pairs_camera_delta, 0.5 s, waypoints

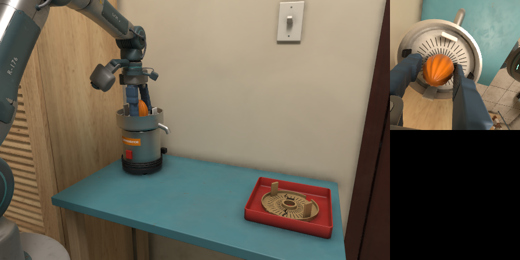R -205 -55 993, 0 96 29, -37 27 -89, 67. Camera 439, 0 -96 -28

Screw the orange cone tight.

position x=+32 y=-1 z=+5 rotation rx=+0.3 ry=-58.4 rz=-17.9
